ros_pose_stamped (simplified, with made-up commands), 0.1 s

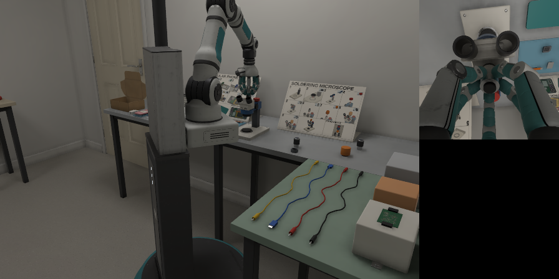R 434 404 998, 3 3 -100, 43 90 4, 24, tips 0 -19 146, 19 -6 146, 13 16 146, -12 16 147, -18 -6 146. Base. Camera -276 -1143 1336, 28 90 -34, 95 -30 -2
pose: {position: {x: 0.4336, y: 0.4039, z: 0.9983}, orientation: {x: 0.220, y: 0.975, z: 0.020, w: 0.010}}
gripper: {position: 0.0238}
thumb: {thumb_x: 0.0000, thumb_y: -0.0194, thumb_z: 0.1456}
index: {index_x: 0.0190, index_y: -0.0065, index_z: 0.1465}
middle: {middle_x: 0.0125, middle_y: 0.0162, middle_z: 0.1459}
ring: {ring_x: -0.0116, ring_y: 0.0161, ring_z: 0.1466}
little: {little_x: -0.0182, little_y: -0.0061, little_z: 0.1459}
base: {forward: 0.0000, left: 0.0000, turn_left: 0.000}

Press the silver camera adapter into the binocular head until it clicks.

pose: {position: {x: 0.4336, y: 0.4036, z: 0.9966}, orientation: {x: 0.220, y: 0.975, z: 0.019, w: 0.010}}
gripper: {position: 0.0251}
thumb: {thumb_x: 0.0000, thumb_y: -0.0197, thumb_z: 0.1446}
index: {index_x: 0.0199, index_y: -0.0066, index_z: 0.1455}
middle: {middle_x: 0.0128, middle_y: 0.0166, middle_z: 0.1450}
ring: {ring_x: -0.0119, ring_y: 0.0165, ring_z: 0.1457}
little: {little_x: -0.0189, little_y: -0.0062, little_z: 0.1449}
